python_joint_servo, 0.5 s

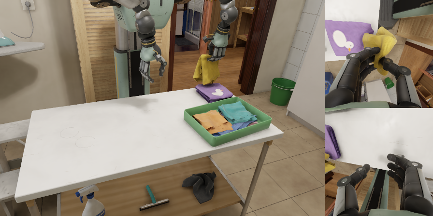R joints 118 38 -127 129 -50 6 -92, 414 -123 958, 2 21 -98, -3 -98 -21, 40, tips 0 -30 145, 23 28 147, 0 28 147, -23 28 147. L joints 118 36 -124 114 -75 32 152, 409 214 994, -33 4 -94, -93 14 33, 2, tips 0 7 143, 23 -6 144, 0 -13 147, -23 -7 145. Torso joints 753. Base. Camera 1271 -609 1374, -73 45 -51, 51 86 3
right.servo_j([2.066, 0.671, -2.211, 2.255, -0.880, 0.104, -1.605])
right.gripper.move(0.040)
right.move_thumb(0.000, -0.030, 0.145)
right.move_index(0.023, 0.028, 0.147)
right.move_middle(0.000, 0.028, 0.147)
right.move_ring(-0.023, 0.028, 0.147)
left.servo_j([2.065, 0.623, -2.166, 1.985, -1.301, 0.551, 2.662])
left.gripper.move(0.002)
left.move_thumb(0.000, 0.007, 0.143)
left.move_index(0.023, -0.006, 0.144)
left.move_middle(0.000, -0.013, 0.147)
left.move_ring(-0.023, -0.007, 0.145)
torso.move(0.753)
base.move(0.000, 0.000, 0.000)

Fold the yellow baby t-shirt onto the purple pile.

right.servo_j([2.066, 0.672, -2.211, 2.257, -0.880, 0.103, -1.605])
left.servo_j([1.929, 0.448, -2.237, 1.667, -1.329, 0.669, 2.480])
left.gripper.move(0.000)
left.move_thumb(0.000, 0.000, 0.140)
left.move_index(0.023, -0.005, 0.144)
left.move_middle(0.000, -0.005, 0.144)
left.move_ring(-0.023, -0.005, 0.144)
base.move(0.000, 0.000, 0.001)
